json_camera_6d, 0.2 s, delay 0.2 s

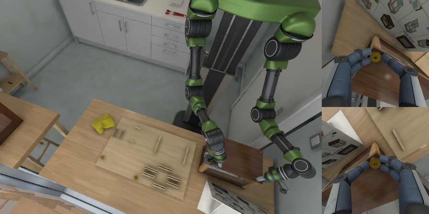R 291 315 979, -7 54 84, -62 -68 39, 22, tips 0 -21 144, 12 17 146, -12 18 146. L 565 407 938, -5 55 83, -99 9 -12, 21, tips 0 21 144, 12 -17 145, -12 -18 145. Base. Camera 2038, 6 -55 -83
{"right": {"position": [0.291, 0.315, 0.979], "rotation": [-0.785, 0.488, -0.382, -0.616, -0.682, 0.394], "gripper": 0.022, "thumb": [0.000, -0.021, 0.144], "index": [0.012, 0.017, 0.146], "middle": [-0.012, 0.018, 0.146]}, "left": {"position": [0.565, 0.407, 0.938], "rotation": [0.139, 0.832, -0.537, -0.989, 0.087, -0.121], "gripper": 0.021, "thumb": [0.000, 0.021, 0.144], "index": [0.012, -0.017, 0.145], "middle": [-0.012, -0.018, 0.145]}, "base": [0.000, 0.000, 0.000]}

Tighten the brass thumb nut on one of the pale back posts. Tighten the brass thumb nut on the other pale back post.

{"right": {"position": [0.291, 0.316, 0.978], "rotation": [0.116, 0.831, -0.544, -0.992, 0.065, -0.111], "gripper": 0.022, "thumb": [0.000, -0.025, 0.146], "index": [0.012, 0.015, 0.147], "middle": [-0.012, 0.015, 0.147]}, "left": {"position": [0.564, 0.406, 0.938], "rotation": [0.917, 0.359, -0.173, -0.394, 0.752, -0.528], "gripper": 0.024, "thumb": [0.000, 0.025, 0.146], "index": [0.012, -0.017, 0.147], "middle": [-0.012, -0.018, 0.147]}, "base": [0.000, 0.000, 0.000]}
